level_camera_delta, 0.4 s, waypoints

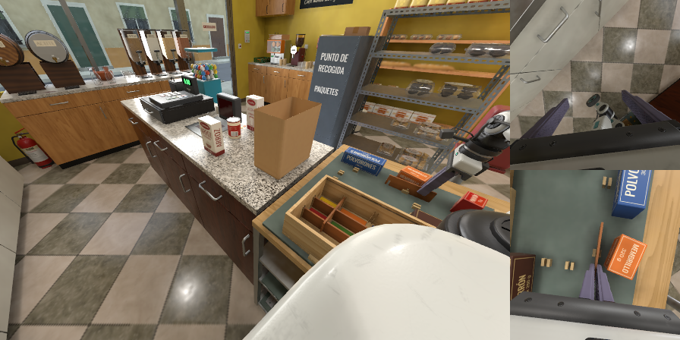R 594 425 426, -12 98 13, 71 0 70, 4. L -451 381 -273, 0 100 0, -18 0 98, 128. Base. Head -40 38. Camera 474, 0 62 79, 100 0 0

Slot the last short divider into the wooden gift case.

R492429496500494500496 L500500500 B500500500
